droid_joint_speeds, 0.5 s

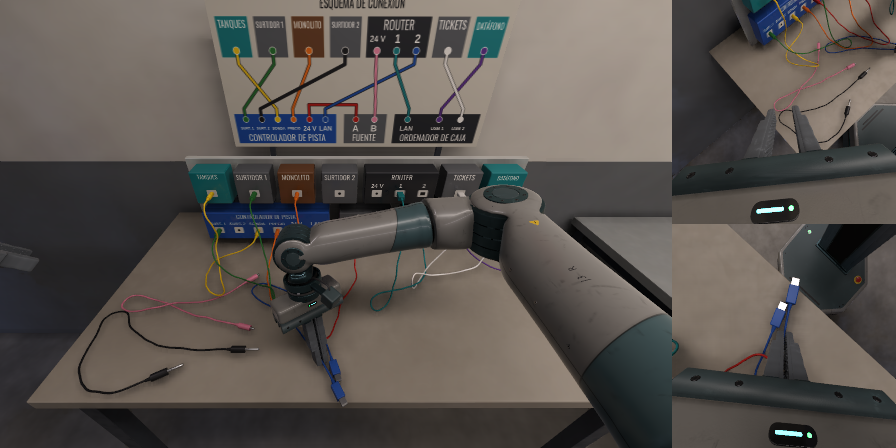R joints 87 7 -101 100 98 -87 -120, 452 35 16, -22 -14 -96, -54 84 0, 3. L joints 43 101 -36 107 116 -62 -28, 504 554 244, 47 -33 -82, -57 -82 0, 29. Torso joints 645. Base. Head 0 36. Camera 139 2 587, 81 0 -59, 0 -100 0

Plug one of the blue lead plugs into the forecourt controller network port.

[0.08, 0.27, 0.05, 0.09, 0.04, -0.09, -0.18, 1.00, 0.00, 0.00, 0.00, 0.00, 0.00, 0.00, 0.00, 0.78, 0.000, 0.000, 0.000, 0.000, 0.00, 0.00]
